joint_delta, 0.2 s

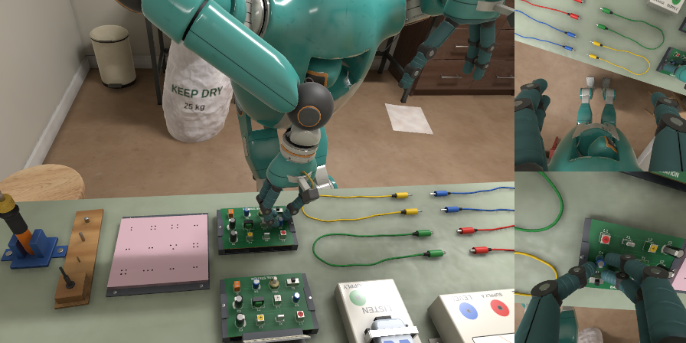R joints -33 139 52 116 -79 64 -30, 442 -272 38, 4 -11 -99, -1 -99 11, 8, tips 0 -14 145, 12 14 146, -12 8 145. L joints 150 46 -82 89 -56 97 -12, 439 -2 297, 0 0 -100, 0 -100 0, 126, tips 0 75 145, 12 -74 147, -12 -74 147. Torso joints 363. Camera 815 -505 547, -67 32 -68, 37 93 7

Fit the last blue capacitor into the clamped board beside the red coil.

R509496502499508510494502t500499500i500500500m500501500
